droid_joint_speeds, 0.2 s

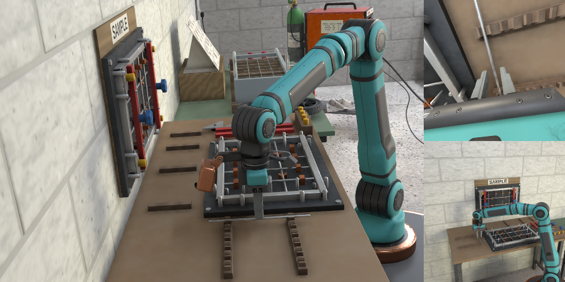R joints -55 10 96 0 74 50, 455 565 46, 0 0 -100, -9 100 0, 26. Camera 380 1728 663, 14 -93 -34, -99 -12 -8

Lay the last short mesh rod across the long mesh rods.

[0.00, 0.01, 0.04, 0.00, -0.05, 0.00, 0.77]
